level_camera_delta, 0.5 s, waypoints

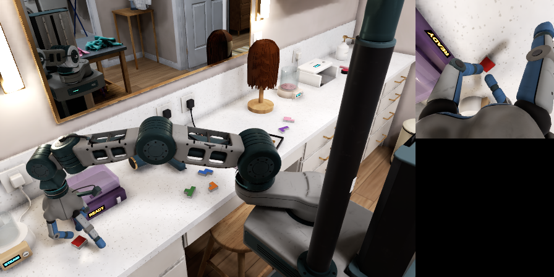R -427 721 622, 0 100 0, -49 0 -87, 11, tips 0 -18 155, 118 0 144, 0 13 152, -118 0 144. Base. Camera 774, -2 54 84, 100 4 0

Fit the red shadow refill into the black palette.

R501503500500499500516t500494502i507500494m500511505r493500494 B500500500
